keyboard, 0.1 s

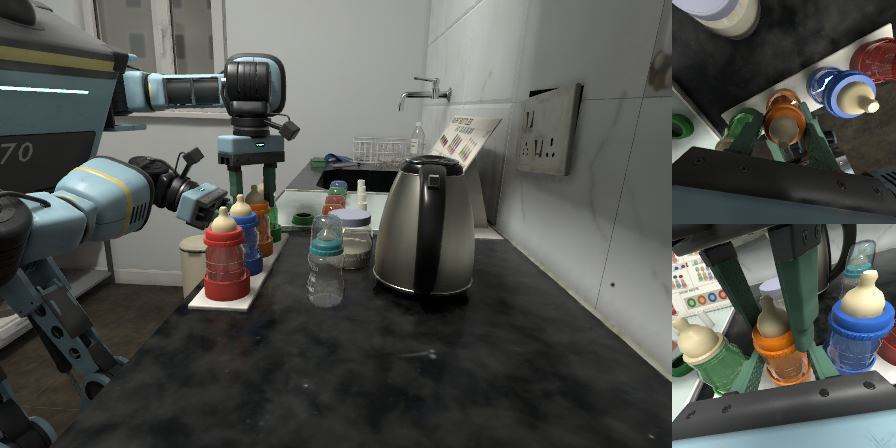R -150 210 726, 93 35 -6, -6 0 -100, 55. L -145 171 726, 1 100 -1, -69 0 -72, 57. Base. Camera 276, 1 27 96, 100 -3 0

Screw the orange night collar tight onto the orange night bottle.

R> x10 L> e3 x11
